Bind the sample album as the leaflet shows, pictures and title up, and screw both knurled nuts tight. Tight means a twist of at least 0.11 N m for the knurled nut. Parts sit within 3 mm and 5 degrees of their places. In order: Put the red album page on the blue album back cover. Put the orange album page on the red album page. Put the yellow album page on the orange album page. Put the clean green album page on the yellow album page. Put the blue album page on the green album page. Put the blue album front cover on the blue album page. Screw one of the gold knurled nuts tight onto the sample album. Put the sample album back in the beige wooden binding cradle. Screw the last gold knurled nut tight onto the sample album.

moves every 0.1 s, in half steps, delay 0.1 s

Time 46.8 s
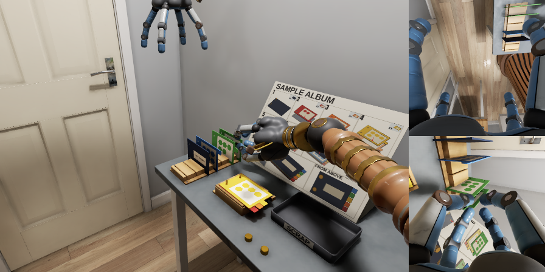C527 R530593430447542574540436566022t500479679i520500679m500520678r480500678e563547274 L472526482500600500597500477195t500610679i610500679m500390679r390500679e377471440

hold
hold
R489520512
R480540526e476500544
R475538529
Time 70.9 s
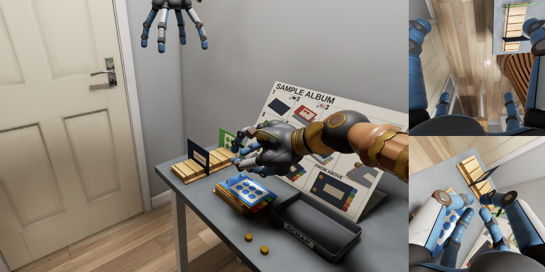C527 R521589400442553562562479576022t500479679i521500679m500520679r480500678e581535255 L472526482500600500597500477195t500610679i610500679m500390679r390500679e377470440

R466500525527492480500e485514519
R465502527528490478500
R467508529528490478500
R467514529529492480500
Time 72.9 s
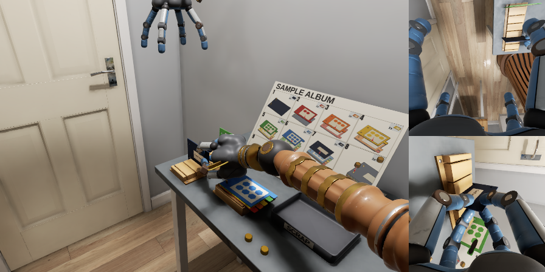C527 R501603423447542574540436565022t500479679i521500679m500520679r480500678e563548272 L472526482500600500597500477195t500610679i610500679m500390679r390500679e377470440

Rt500503500i498500500m500497500r502500501
Rt500505500i495500500m500495500r504500501
R499498498m500494500r505500500
Rt500505500i495500500m500494499r506500499
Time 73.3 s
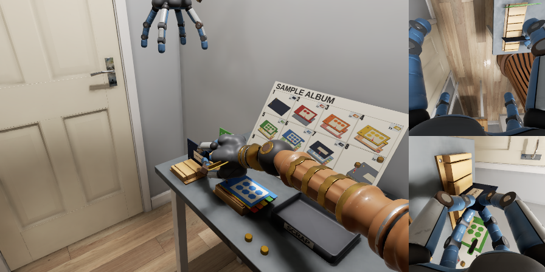C527 R501603423447542574540436565015t500483679i518500679m500517679r482500680e563548272 L472526482500600500597500477195t500610679i610500679m500390679r390500679e377470440

Rt500505500i495500500m500494499r506500499
Rt500505500i495500500m500494500r505500500
Rt500499500i494500500m500499500r501500500
Rt500508495i488500493m501487492r512500493
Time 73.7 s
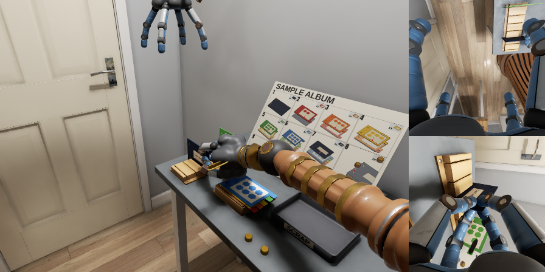C527 R501603423447542574540436565008t500486680i514500680m499513681r486500680e563548272 L472526482500600500597500477195t500610679i610500679m500390679r390500679e377470440

Rt500517489i477500484m501475483r524500484
Rt500523485i469501476m501467475r532500476
Ri471501477m501469476
R499494496i471501478m501469477r530499478
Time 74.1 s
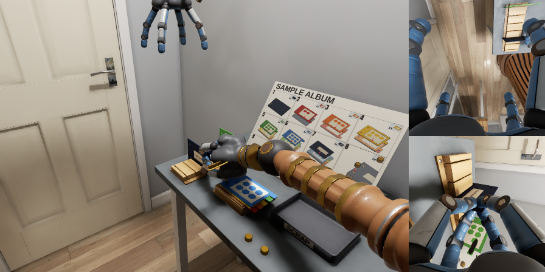C527 R501603423447542574540436565003t500488678i511499678m499511678r489500678e563548272 L472526482500600500597500477195t500610679i610500679m500390679r390500679e377470440

R504476491
R508456485i472502479
R512446482500500500500
R516442477495500505500e536472488
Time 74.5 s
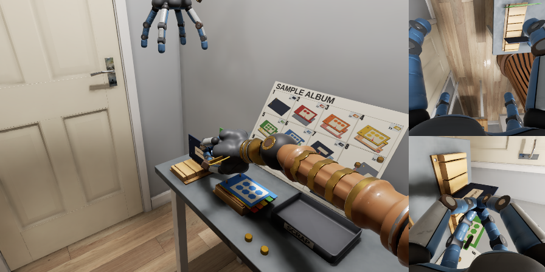C527 R503596421447542574540436565003t500489678i511499678m499511678r489500678e568545270 L472526482500600500597500477195t500610679i610500679m500390679r390500679e377470440

R527440465487500513500e540468478
R539438454480502522500e538470468
R547438447477504528500e536472461
R549440448475504527500
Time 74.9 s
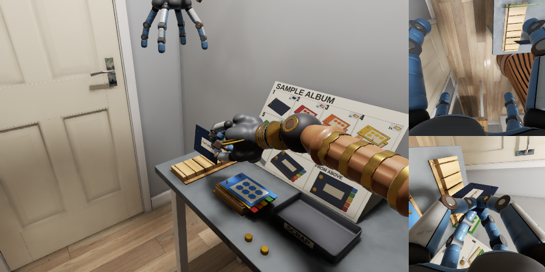C527 R510584413444544570548449571003t500489678i511499678m499511678r489500678e575540265 L472526482500600500597500477195t500610679i610500679m500390679r390500679e377470440

R547448449475502527500
R546460453475502527500
R542478459475502529500e511490478
R542492462475502529500
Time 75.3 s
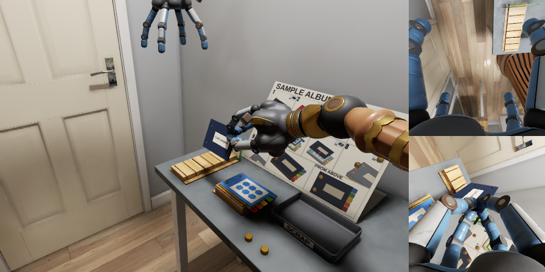C527 R521575401436544563560478577003t500489678i511499678m499511678r489501678e582534254 L472526482500600500597500477195t500610679i610500679m500390679r390500679e377471440

R539506464475504527500
R539514464475504527500
R539518466475504527500
R539518466475504527500i472503479r530498478e499502498
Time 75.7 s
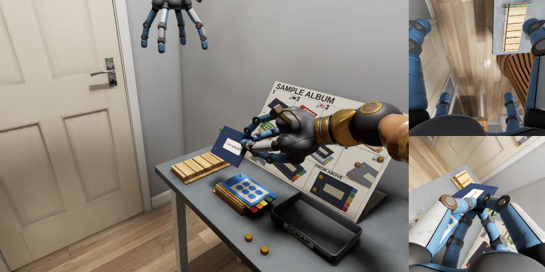C527 R529577395430543557564502577002t500489678i511499678m499511678r489501678e582535251 L472526482500600500597500477195t500610679i610500679m500390679r390500679e377471440

R537518465475504527500
R537520465475504527500
R536522467475502527500
R536524469475502527500
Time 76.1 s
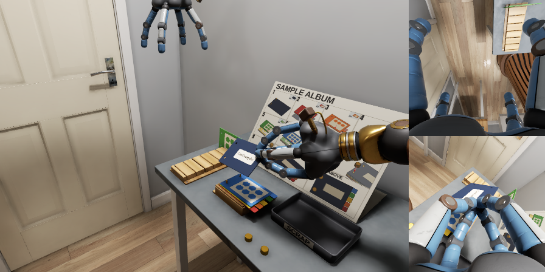C527 R538582387422537551563533570002t500489678i511499678m499511678r489501678e581536248 L472526482500600500597500477195t500610679i610500679m500390679r390500679e377470440

R531528472476504525500e499500514
R528534476476504525500e498502518
R523544481475504527500t499520487i473504480r530497478e491508529
R517552488475504527500
